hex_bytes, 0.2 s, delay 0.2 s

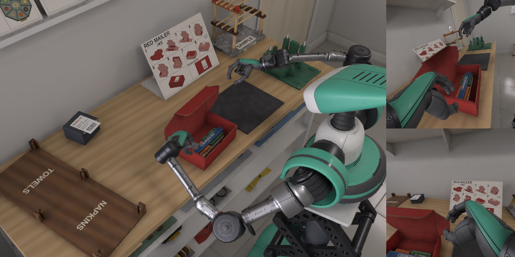R 175 1071 1346, -60 73 -33, -66 -22 72, 21, tips 15 30 123, 23 65 125, 6 67 125, -10 40 65, -21 39 59. L -10 1180 1050, 38 89 26, 4 27 -96, 28, tips 15 -25 124, 24 -68 125, 7 -68 125, -10 -40 66, -21 -40 59. Base. Camera 1330, 0 71 70, 100 0 0

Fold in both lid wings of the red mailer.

7678B584A8DD9368BBB648008008008008008008008008008008008008008008007A97EA6FE8988B0676B48800800800800800800800800800800800800800800800800800800
